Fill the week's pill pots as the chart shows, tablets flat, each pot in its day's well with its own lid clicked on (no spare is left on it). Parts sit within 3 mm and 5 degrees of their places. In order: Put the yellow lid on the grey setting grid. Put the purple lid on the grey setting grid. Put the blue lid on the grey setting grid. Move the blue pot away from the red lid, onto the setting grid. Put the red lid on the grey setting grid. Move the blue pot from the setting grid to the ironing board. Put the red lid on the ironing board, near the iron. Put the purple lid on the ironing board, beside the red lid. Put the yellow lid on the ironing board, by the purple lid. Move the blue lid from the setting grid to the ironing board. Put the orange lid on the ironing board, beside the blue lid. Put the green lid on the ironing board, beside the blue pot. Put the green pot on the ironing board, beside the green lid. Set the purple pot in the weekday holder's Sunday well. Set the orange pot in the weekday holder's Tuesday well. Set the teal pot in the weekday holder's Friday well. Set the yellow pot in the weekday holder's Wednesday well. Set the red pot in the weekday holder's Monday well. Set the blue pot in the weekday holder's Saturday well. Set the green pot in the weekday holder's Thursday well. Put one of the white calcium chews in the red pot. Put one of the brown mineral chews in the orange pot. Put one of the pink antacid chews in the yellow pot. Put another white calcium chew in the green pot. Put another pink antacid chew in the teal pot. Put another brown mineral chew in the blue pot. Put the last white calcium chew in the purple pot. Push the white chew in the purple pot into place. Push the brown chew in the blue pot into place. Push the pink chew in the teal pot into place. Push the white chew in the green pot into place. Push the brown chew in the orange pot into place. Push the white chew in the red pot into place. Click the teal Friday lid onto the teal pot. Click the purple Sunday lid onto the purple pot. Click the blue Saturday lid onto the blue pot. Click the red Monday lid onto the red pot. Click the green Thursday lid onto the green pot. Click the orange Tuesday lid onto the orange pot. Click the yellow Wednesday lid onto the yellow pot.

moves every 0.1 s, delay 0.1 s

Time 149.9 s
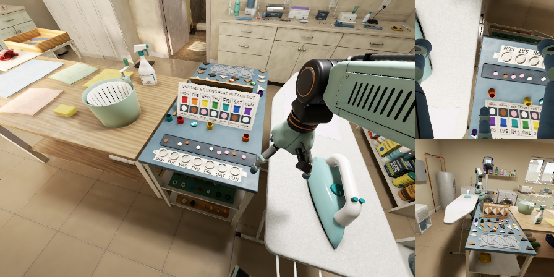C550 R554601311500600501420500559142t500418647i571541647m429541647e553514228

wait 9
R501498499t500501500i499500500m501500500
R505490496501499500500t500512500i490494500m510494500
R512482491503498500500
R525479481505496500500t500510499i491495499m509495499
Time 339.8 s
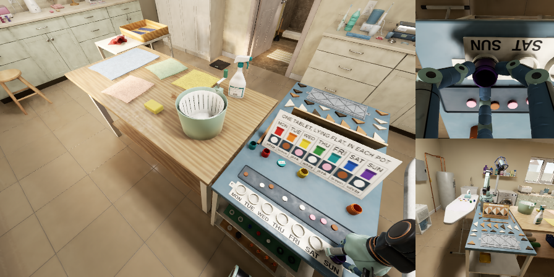C550 R608658258500600500463500593033t500476646i521513647m479513647e576520230

Rt500493500i505503500m494503500
Rt500495500i504502500m496502500
hold
hold
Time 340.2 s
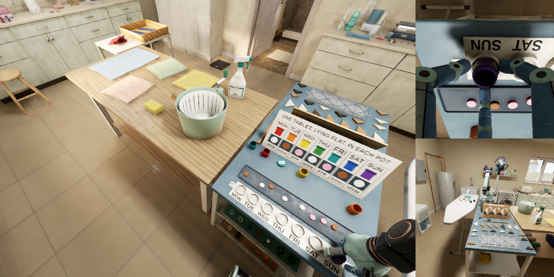C550 R608658258500600500463500593045t500469646i526516646m474516647e576520230

hold
R500491500
R502483502i501500500m499500500
R508482508
R517485517
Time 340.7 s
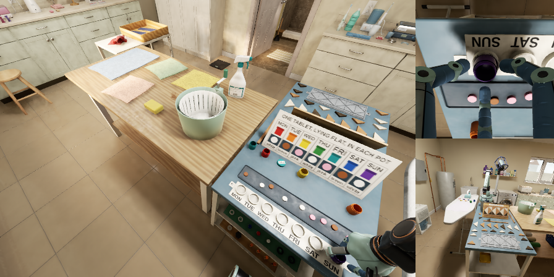C550 R609653258500600500463500593046t500469646i527516646m473516647e573518228

R529487529
R537490537
R541493541
R541496541
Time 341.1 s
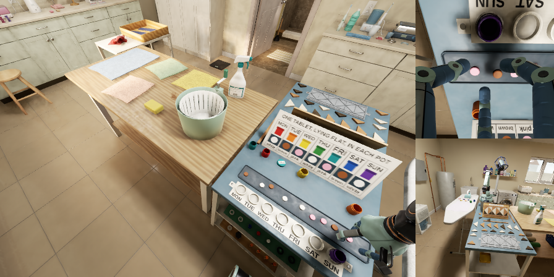C550 R623648272500600499463501593046t500469646i527516646m473516647e579523234

R541499543
R538502541
R531504533
R521505523
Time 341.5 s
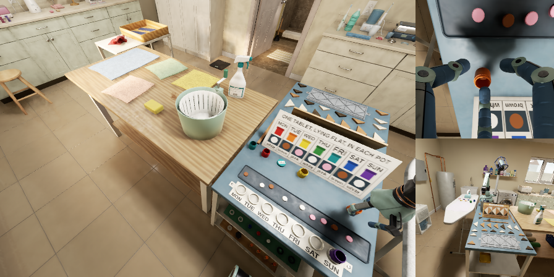C550 R640647290500600499463501593046t500469646i527516646m473516647e589535244

R511503512
hold
hold
hold
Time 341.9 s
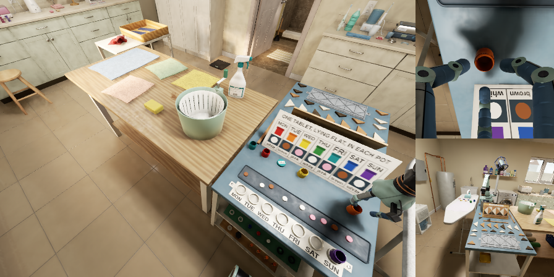C550 R644648294500600499463501593046t500469646i527516646m473516647e591538246

hold
hold
R500510500
R501519500
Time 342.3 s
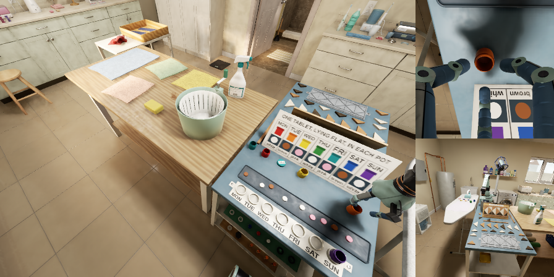C550 R644650294500600500463500593046t500469646i527516646m473516647e592539246

R501522501
R501518501t500505501i495497500m504497500
R500514500t500510501i491495500
R500509500t500504500i496497500m504498500
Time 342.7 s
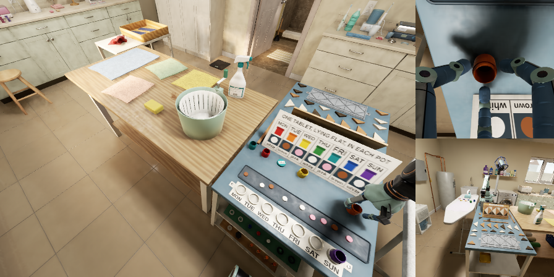C550 R644658294500600499463500593038t500474647i523514647m475514647e594543248

Rt500505500i496497500m505498500
R500501500i497498500m505498500
Rt500505498i494497498m506497498
Rt500515493i481489490m519489490
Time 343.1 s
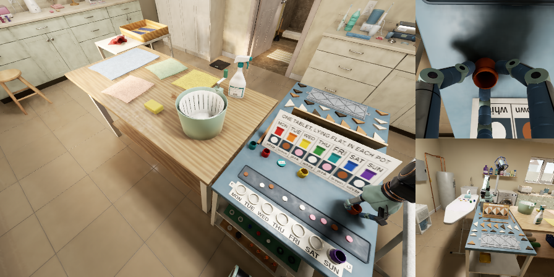C550 R644659294500600500463500593032t500477647i521512647m478513647e594543249

Rt500521489i473485483m527484483
Rt500518491i476487486m524486486
R500498500t500517492i478488487m523487487
R499490500i477487487
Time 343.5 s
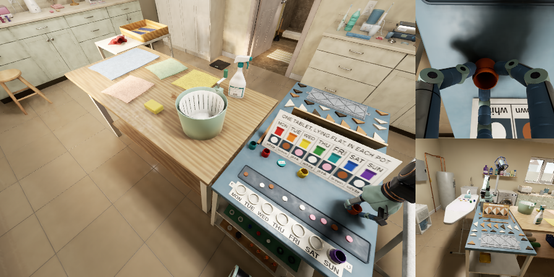C550 R644659294500600500463500593029t500479646i520511646m479512646e594543248

R496482501m524487487
R484478502
R469479503
R455483504
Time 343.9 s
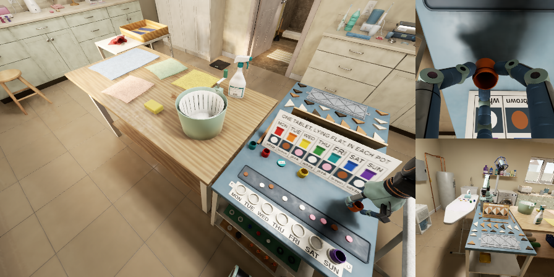C550 R637651295500600500463500593029t500479646i520511646m479512646e588536246

R445486506
R440490507
R438493506
R439495506
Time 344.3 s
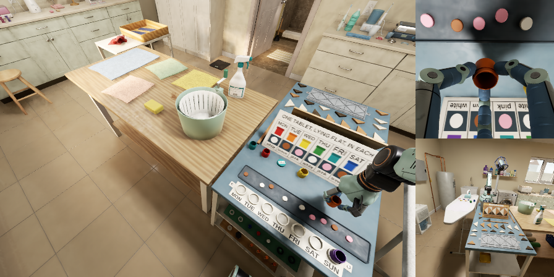C550 R612646298501600500463500593029t500479646i520511646m479512646e575527243

R438496506
R439498507
R438500507
R438502507
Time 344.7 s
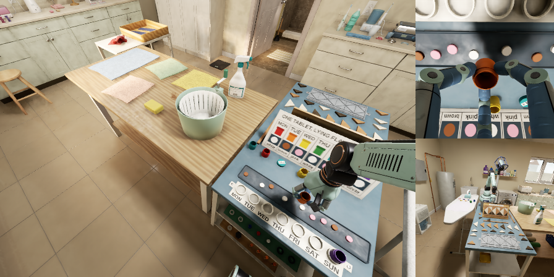C550 R584645301501600500463501593029t500479646i520511646m479512646e564522242

R439503506
R439505506
R444507506
R455510505
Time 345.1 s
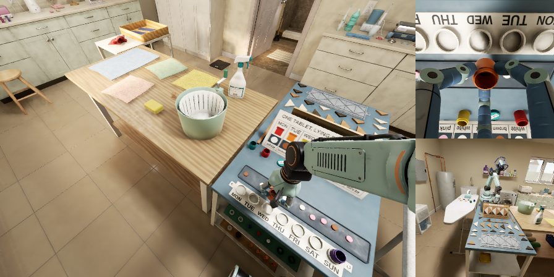C550 R557647303501600500463500593029t500479646i520511646m479512646e556522244

R471511503
R486507502
R496502501
hold
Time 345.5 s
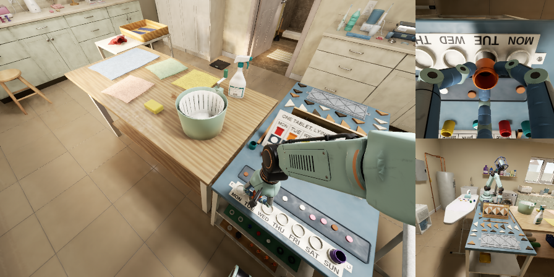C550 R549650304500600500463500593029t500479646i520511646m479512646e553523247

hold
R501508501
R501516503
R500518503
